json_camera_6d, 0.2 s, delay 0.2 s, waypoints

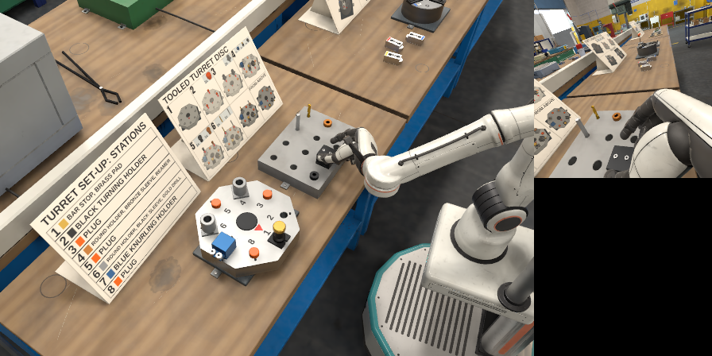R 186 -88 1493, -64 7 77, 55 -65 52, 36, tips 21 27 177, 22 106 178, 9 61 105, -14 57 94, -30 56 84. Base. Camera 1223, -1 -62 -78
{"arm": {"position": [0.186, -0.088, 1.493], "rotation": [-0.538, -0.756, -0.374, 0.553, -0.651, 0.520], "gripper": 0.036, "thumb": [0.021, 0.027, 0.177], "index": [0.022, 0.106, 0.178], "middle": [0.009, 0.061, 0.105], "ring": [-0.014, 0.057, 0.094], "little": [-0.030, 0.056, 0.084]}, "base": [0.000, 0.000, 0.000]}

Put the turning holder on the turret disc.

{"arm": {"position": [0.186, -0.074, 1.508], "rotation": [-0.538, -0.755, -0.374, 0.553, -0.651, 0.520], "gripper": 0.036, "thumb": [0.021, 0.027, 0.177], "index": [0.021, 0.106, 0.178], "middle": [0.009, 0.061, 0.105], "ring": [-0.014, 0.058, 0.094], "little": [-0.030, 0.056, 0.084]}, "base": [0.000, 0.000, 0.000]}
